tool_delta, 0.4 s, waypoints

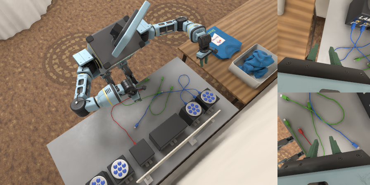R -44 1093 548, 32 94 10, 31 0 -95, 36. L 457 1070 815, 21 94 -27, -79 0 -61, 36. Base. Camera 1233, -4 88 47, 100 4 0

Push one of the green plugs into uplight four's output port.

R620413563519501447500 L500500501 B500500500
